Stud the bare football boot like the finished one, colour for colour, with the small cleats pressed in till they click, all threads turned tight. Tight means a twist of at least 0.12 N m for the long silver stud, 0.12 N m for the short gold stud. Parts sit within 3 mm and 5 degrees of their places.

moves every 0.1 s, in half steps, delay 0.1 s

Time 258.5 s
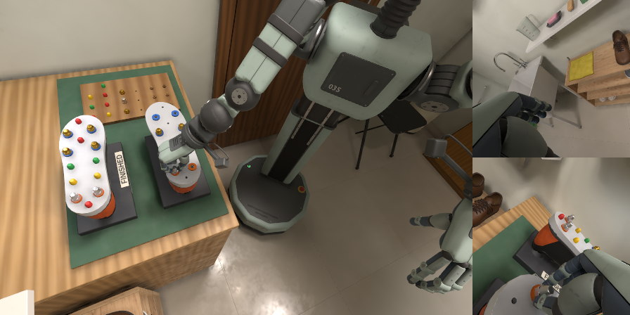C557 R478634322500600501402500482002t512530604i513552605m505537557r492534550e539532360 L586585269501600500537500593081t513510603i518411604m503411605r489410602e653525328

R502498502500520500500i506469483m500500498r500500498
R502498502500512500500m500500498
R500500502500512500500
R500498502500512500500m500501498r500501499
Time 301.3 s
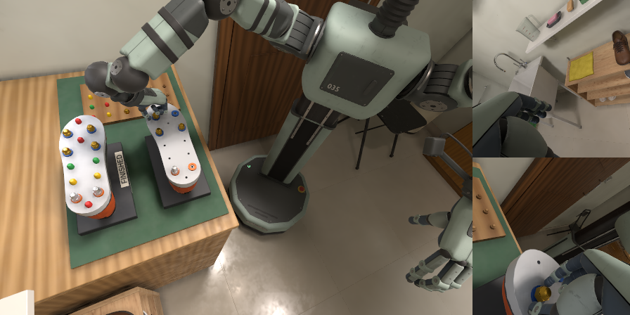C557 R458633365499600500552500585014t513520605i512558605m505537562r492534555e502547369 L586585269501600500537500593081t513510603i518411604m503411605r489410602e653525328

R504498504500396500500e579466455
R502498504500396500500
R502498504500396502500
R502498502500396502500
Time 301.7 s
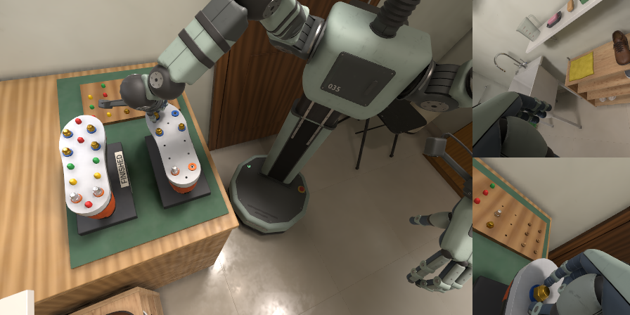C557 R459633366500600500484500599014t513520605i512558605m505536562r492534555e519539362 L586585269501600500537500593081t513510603i518411604m503411605r489410602e653525328

R502498500500396502500
R500498502500394502500
R500498502500394500500
R500498502500394500500
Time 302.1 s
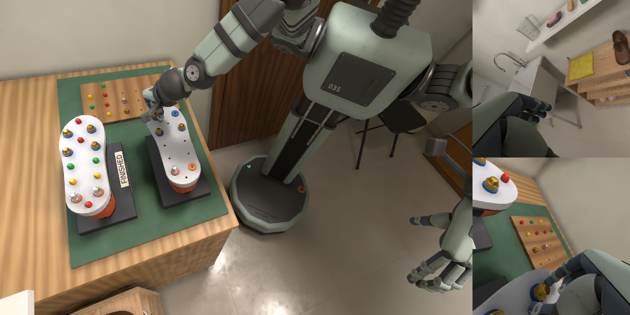C557 R459633365500600501418499557014t513520605i512558605m505536562r492534555e529532364 L586585269501600500537500593081t513510603i518411604m503411605r489410602e653525327

R500500502500394500500
R500500502500396500500e459474558
R498500502498398500500e454490546
R498500502498398500500e446508527
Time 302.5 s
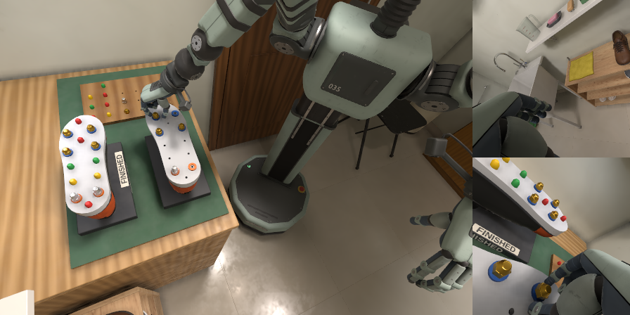C557 R459633366500600501404500472014t513520605i512558605m505536562r492534555e522527374 L586585269501600500537500593081t513510603i518411604m503411605r489410602e653525328

R498498502500398502500e431516534
R498496500500396502500
R500498502500394500500
R500498504498392500500e424532556
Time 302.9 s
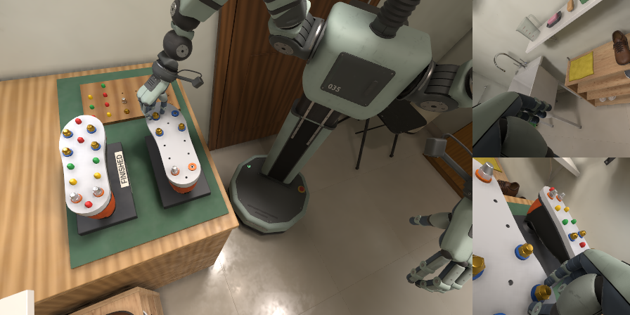C557 R459633366499600501442501418014t513520605i512558605m505536562r492534555e506530386 L586585269501600500537500593081t513510603i518411604m503411605r489410602e653525327

R502498502498392500500
R502498500500394500500e441544535
R502498500500396502500
R504498500500394502500
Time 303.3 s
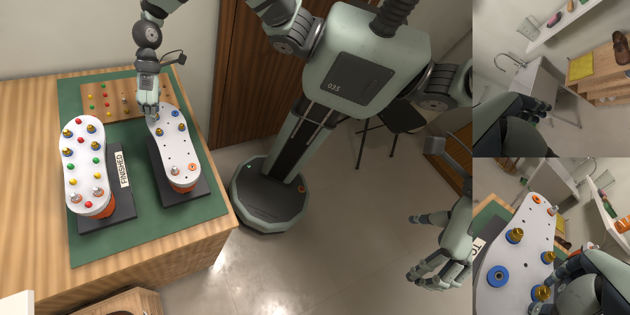C557 R458633366500600500520501402014t513520605i512558605m505536562r492534555e493539394 L585585269501600500537500593081t513510603i518411604m503411605r489410602e653525327

R504500502502394500500e453558520
R504500502502396500500e458558526
R502498502500396500500
R502496504500396502500e472556500
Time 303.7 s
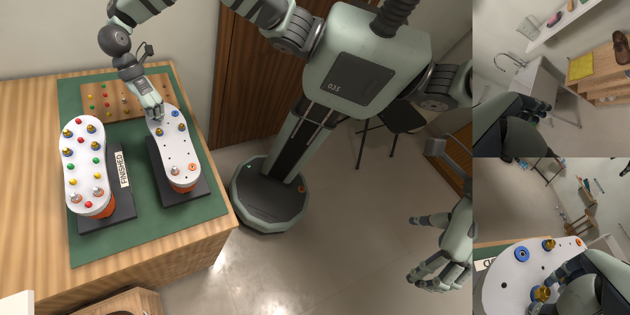C557 R459633365500600500585500447014t513520605i512558605m505536562r492534555e484552398 L586585269501600500537500593081t513510603i518411604m503411605r489410602e653525327

R502496502502396502500t499501500i500499500
R506496500502396500500t499505500i500495500
R506498501502398502500t500506500e507520445
R506498501502428502500i500494500
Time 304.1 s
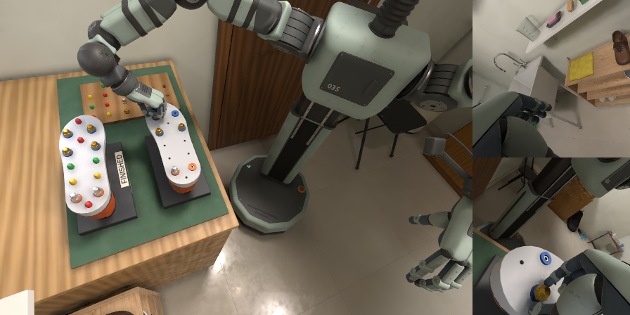C557 R459633365500600500597500525011t512522605i512556606m505536562r492534555e482560391 L586585269501600500537500593081t513510603i518411604m503411605r489410602e653525327

R506498503502470500500t500505500i501494500
Rt500505500i500499500
Rt500503500
Rt501504498i501494498
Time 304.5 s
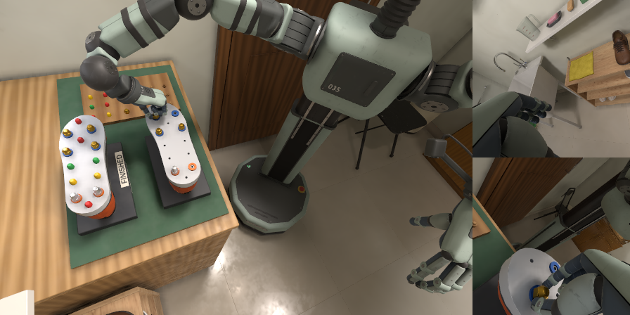C557 R459633365499600501588500547006t512526605i513553606m505537562r492534555e483560388 L586585269501600500537500593081t513510603i518411604m503411605r489410602e653525328

R504498502500502500500t502508497i502489497m500500498r500500498
R504498502500532500500t502511496i502486496m500500497
R504498502498576500500r500500497
R504498504498600500500m500500497
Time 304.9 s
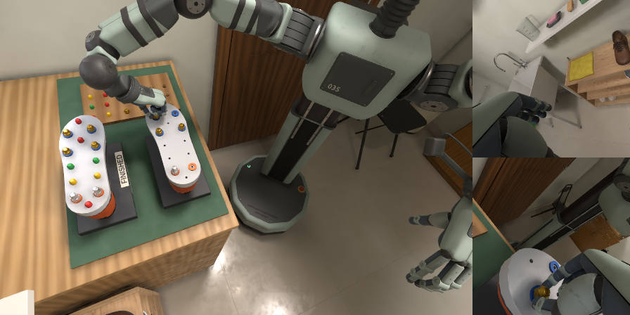C557 R459633365500600501595500530004t512527604i513551606m505537560r492534554e482559393 L586585269501600500537500593081t513510603i518411604m503411605r489410602e653525327

R504498504500604500500m500500497r500500498
R504498502500604500500r500500498
R504498500500606500500
R504496500500606500500t504512497i502489496m500500497r500500498e532438523
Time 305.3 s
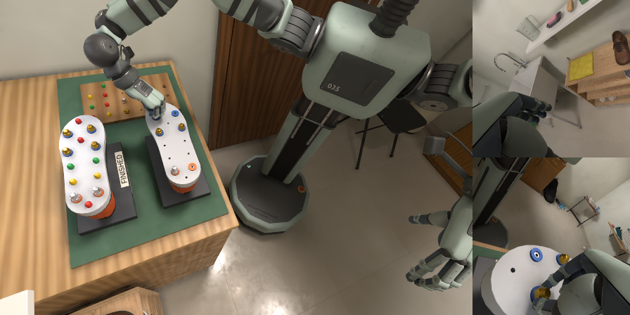C557 R459633365500600501582501443004t511527604i513550606m505537557r492534551e486548399 L586585269501600500537500593081t513510603i518411604m503411605r489410602e653525327

R502496502498604500500
R502496502498604500500t503512496r500500498
R504498502500604500500m500500498r500500498
R504498502500604500500
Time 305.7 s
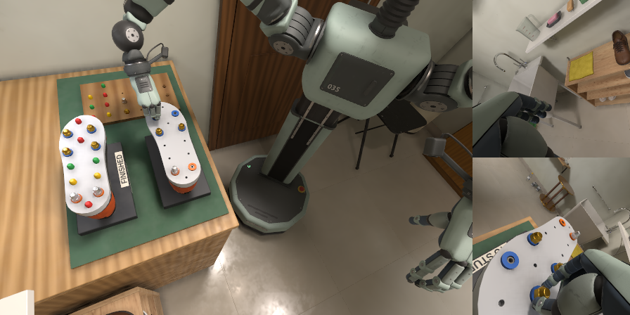C557 R459633366500600501516501401004t512527604i513551606m506537555r492534549e495535403 L585585269501600500537500593081t513510603i518411604m503411605r489410602e653525328

R504496502500604502500
R504496502500606502500t503511497m500501499r500501499e556460449
R504498500500606500500
R504498500500600500500
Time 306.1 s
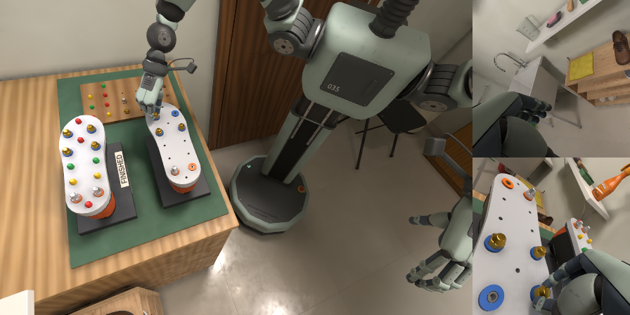C557 R458633366500600500447500415004t513528604i513552606m506537553r492535548e507526394 L586585269501600500537500593081t513510603i518411604m503411605r489410602e653525327

R506498500500594500500e571490416
R506498500502592500500t503510497r499501499e571502412
R506498500502592500500e562508423
R504498500500594500500
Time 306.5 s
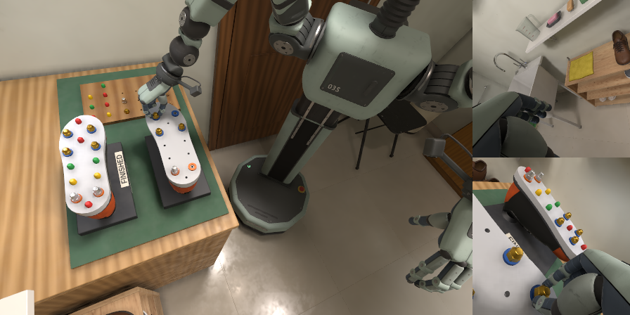C557 R459633366500600501402500480004t514528604i513552606m506538553r491536547e521525378 L586585269501600500537500593081t513510603i518411604m503411605r489410602e653525328

R504498500500598500500
R504498498500604500500
R504498498500608500500
R504500500500608500500
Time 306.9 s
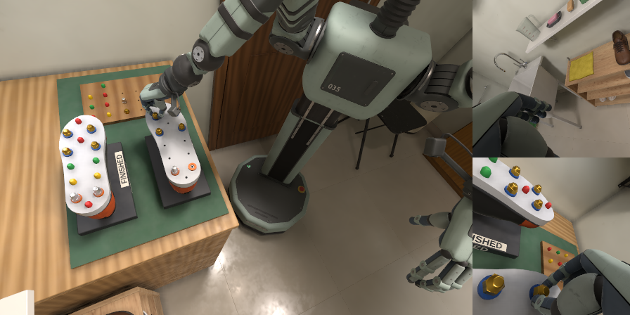C557 R459633366500600501411499545004t514528604i513552606m506538553r491536547e527532365 L586585269501600500537500593081t513510603i518411604m503411605r489410602e653525328

R504500500500606500500
R504498500498604500500t500510497i502487496
R502498500498606500500
R502498502500606498500
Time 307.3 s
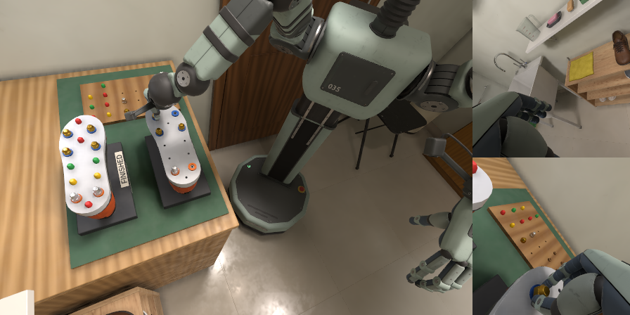C557 R459633365499600500471499596004t514528604i513552606m506538553r491536547e517539363 L586585269501600500537500593081t513510603i518411604m503411605r489410602e653525328

R504498502500604498500
R504500502500606498500
R502498502498606498500
R502498502498604500500t501507498i501491497
